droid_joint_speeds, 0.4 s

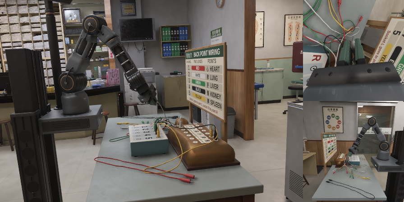R joints 22 24 127 78 44 -45, 478 -30 176, 46 54 -70, 49 50 71, 11. Torso joints 546. Base. Camera 323 -1284 390, 11 98 -16, 99 -12 -6

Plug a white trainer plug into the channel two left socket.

[0.50, -0.40, 0.49, 0.25, -0.36, -1.69, 1.00, 0.000, 0.000, 0.000, 0.000]
